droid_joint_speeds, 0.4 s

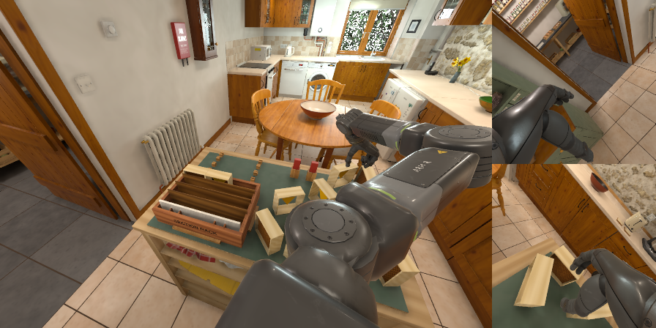R joints 76 123 -94 77 64 -84 105, -42 -810 173, -1 0 -100, -83 -56 0, 55, tips 15 12 124, 24 82 125, 6 82 125, -10 40 66, -21 39 60. L joints -15 128 36 75 118 -76 9, 456 428 531, 0 0 -100, -100 0 0, 96, tips 15 12 123, 21 -106 124, 4 -106 125, -13 -107 122, -28 -104 102. Torso joints 367. Base. Head -57 38. Camera 36 -74 622, 43 -66 -62, -84 -54 0

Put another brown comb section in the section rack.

[0.17, -0.32, -0.33, -1.03, 0.22, 0.07, -0.07, 0.42, 0.000, 0.000, 0.000, 0.000, 0.000, 0.000, 0.000, 0.000, 0.000, 0.000, 0.000, 0.000, 0.000, 0.000, 0.000, 0.00, 0.00, 0.00, 0.00, 0.00, 0.00, 0.00, 0.00, 0.000, 0.000, 0.000, 0.000, 0.000, 0.000, 0.000, 0.000, 0.000, 0.000, 0.000, 0.000, 0.000, 0.000, 0.000, 0.000, 0.000, 0.000, 0.000, 0.00, 0.00]
